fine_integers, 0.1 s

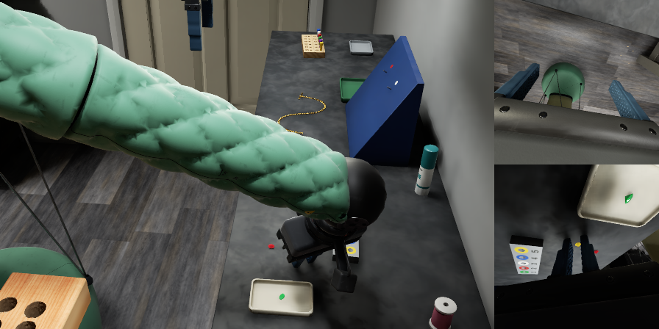R 848 -355 15, -22 39 -89, -87 -50 0, 14. L 641 -22 246, 0 0 -100, 0 -100 0, 110. Camera 829 -963 590, -9 83 -56, 99 11 0
84825,-35548,1538,-24633,14283,5857,1381,64117,-2174,24566,-31390,-2,32,11000

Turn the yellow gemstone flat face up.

84813,-35446,1791,-25598,13944,4923,1881,64118,-2174,24564,-31402,-3,18,11000
